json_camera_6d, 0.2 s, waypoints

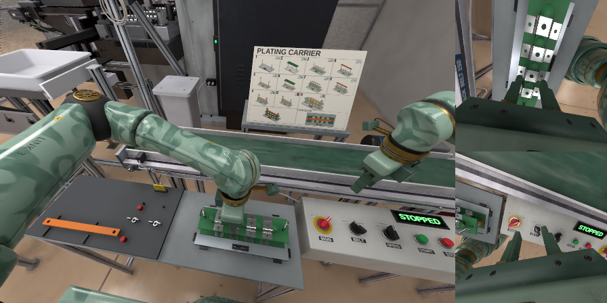R 359 88 442, 0 70 72, 92 -28 28, 41. L 18 182 467, 1 70 72, -16 71 -69, 36. Base. Head 9 46. Camera 1373, 0 -70 -72
{"right": {"position": [0.359, 0.088, 0.442], "rotation": [-0.395, -0.660, 0.639, 0.919, -0.282, 0.277], "gripper": 0.041}, "left": {"position": [0.018, 0.182, 0.467], "rotation": [0.987, 0.110, -0.115, -0.159, 0.708, -0.688], "gripper": 0.036}, "base": [0.000, 0.000, 0.000], "head": [0.162, 0.801]}

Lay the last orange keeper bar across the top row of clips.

{"right": {"position": [0.358, 0.087, 0.442], "rotation": [-0.395, -0.659, 0.639, 0.919, -0.282, 0.277], "gripper": 0.041}, "left": {"position": [-0.016, 0.159, 0.449], "rotation": [0.986, 0.117, -0.115, -0.164, 0.707, -0.688], "gripper": 0.036}, "base": [0.000, 0.000, 0.000], "head": [0.162, 0.801]}
